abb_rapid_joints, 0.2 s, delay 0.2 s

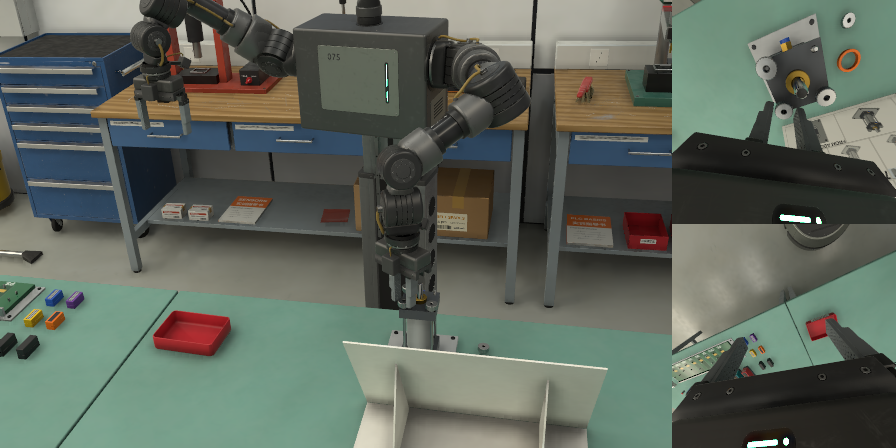R joints 145 43 -132 114 -75 34 151, 453 -358 428, 0 0 -100, 0 100 0, 110. L joints 102 28 -125 86 -61 12 -54, 579 284 171, 0 0 -100, 37 93 0, 29. Torso joints 802. Camera 1760 750 1018, -79 -41 -47, -43 90 -6
T_ROB_R: MoveAbsJ [145.0,43.4,-132.2,114.0,-75.1,33.8,150.6], vmax, fine, tool0;
T_ROB_R: g_MoveTo 110.0;
T_ROB_L: MoveAbsJ [101.7,28.4,-125.5,86.3,-60.9,11.9,-53.6], vmax, fine, tool0;
T_ROB_L: g_MoveTo 29.5;
Set_torso [802.0];

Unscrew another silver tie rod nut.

T_ROB_L: MoveAbsJ [102.0,28.3,-126.2,86.6,-60.1,12.1,-107.3], vmax, fine, tool0;
